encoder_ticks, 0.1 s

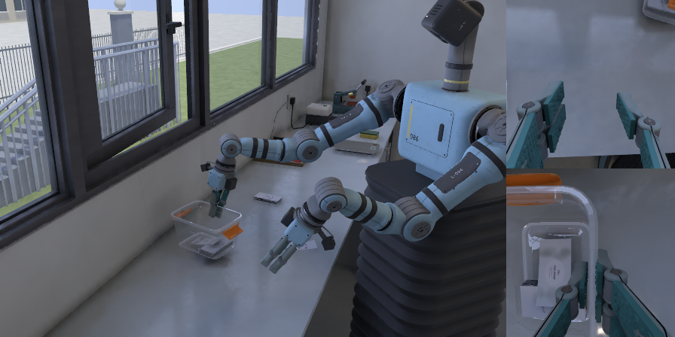R joints 52 18 46 7 -87 -133, 553 -391 112, 19 -12 -97, -86 -50 -11, 5. L joints 40 -14 79 14 -96 -32, 540 21 176, 32 -45 -83, -71 -70 11, 53. Torso joints 408. Camera 1015 937 792, -38 -85 -35, -91 40 2
2639,2258,2571,2131,1060,535,5,2503,1894,2943,2208,957,1681,53,408

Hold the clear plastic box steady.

2655,2275,2500,2136,1123,522,0,2503,1895,2945,2209,955,1681,54,408
